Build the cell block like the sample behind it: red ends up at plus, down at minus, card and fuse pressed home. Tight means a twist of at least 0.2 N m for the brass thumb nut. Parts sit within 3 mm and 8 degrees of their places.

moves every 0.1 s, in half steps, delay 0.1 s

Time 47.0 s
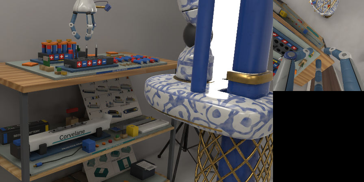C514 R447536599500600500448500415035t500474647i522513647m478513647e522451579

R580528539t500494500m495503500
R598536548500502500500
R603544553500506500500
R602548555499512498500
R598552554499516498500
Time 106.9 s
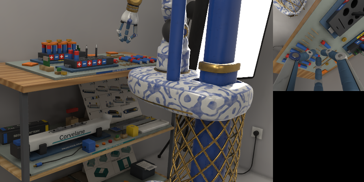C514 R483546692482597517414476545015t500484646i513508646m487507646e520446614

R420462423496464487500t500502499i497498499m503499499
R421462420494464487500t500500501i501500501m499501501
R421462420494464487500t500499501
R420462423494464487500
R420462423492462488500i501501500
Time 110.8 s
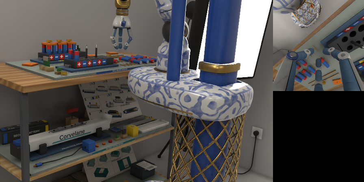C514 R483555681500600500409500541030t500477647i520511646m481511647e503452612

R586536569502538499500e469514565
R582534564499534498500e472518568
R562524549500526500500e478516556
R540516533502518499500e486512536
R520508515502510499500
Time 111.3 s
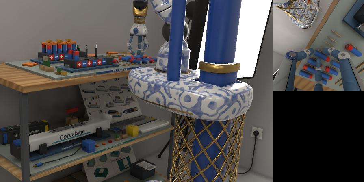C514 R503564697499600499425500567030t500477647i520511647m480511647e497456629

hold
hold
R500498500
hold
hold
R500500500
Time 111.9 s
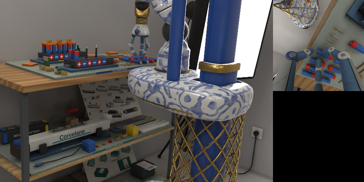C514 R504565698500600500427500569030t500477647i520511647m480511647e496456631

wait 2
R510520505
R520538510
R518544511
R510538505
R504528501
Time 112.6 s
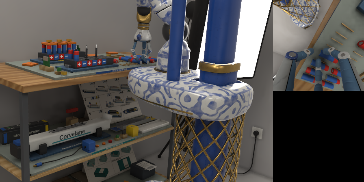C514 R507572700500600500427500569030t500477647i520511647m480511647e494458637

R500516500t500503500i498499500m503499500
R500508500t500505500i496498500m504498500
R498504501t500505500i496498500m504497500
Rt500505500i495498500m502499500
R499500503t500501499i497499498m504498498
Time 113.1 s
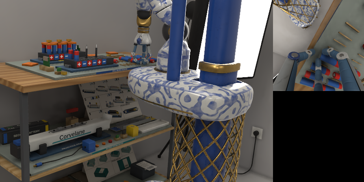C514 R507576700500600500427500569023t500482647i517509647m482509647e493460640

Rt500501499i496498498m505498498
hold
R501498497m505499498
R503498495
R504500494
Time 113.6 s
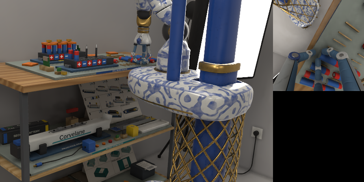C514 R507576700500600500427500569021t500483646i517509647m482509647e493460640

R505500496
R503500497
hold
Rt500499500i498500499m502500499
Rt500496501i501502500m499502500
Rt500494501i503503500m497503500
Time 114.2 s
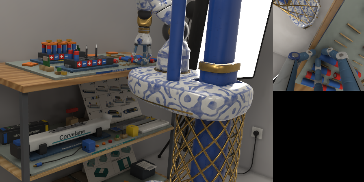C514 R508576699500600500427500569020t500483646i517508646m483509646e494460639

Ri503503500
hold
hold
hold
R498500501
Rt500503500i498499500m502499500
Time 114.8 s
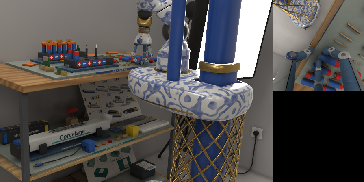C514 R508576699500600500427500569030t500477647i520511646m480511646e494460639

R499502503t500505500i496498500m504498500
R499502503t500505500i496498500
Rt500505500i496498500m504498500
R498500501t500501500i499500500m501500500
Rt500502499i496498498m504498498
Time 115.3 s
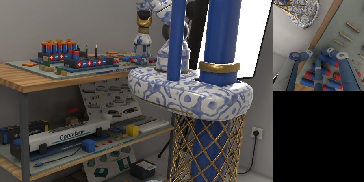C514 R508576699500600500427500569021t500484647i517509647m483509647e493460640

hold
Rt500503499i495498498m506498498
hold
R500498500
R499488503503500501500
R497480503503500503500e506492485
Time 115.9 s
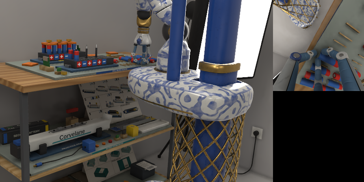C514 R508576700500600500427500569017t500487645i517508646m484508646e493460640

R497476503504500505500
R494474506506502506500
R492474509508502506500
R490476509509500508500
R489478510509500510500
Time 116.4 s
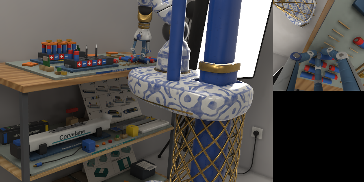C514 R506569701495600506428492569017t500487645i517508646m484508646e497456635

R487480513510500511500
R484482516510500511500
R482484516510500511500
R482486516510500511500
R484484516512500511500
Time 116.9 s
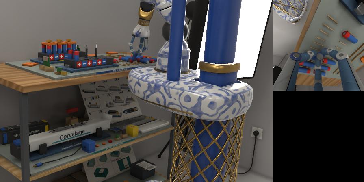C514 R501564705485598515429479568017t500487645i517508646m484508646e505452633

R487478513510500511500
R490476509509498510500
R495484504
hold
R500498500
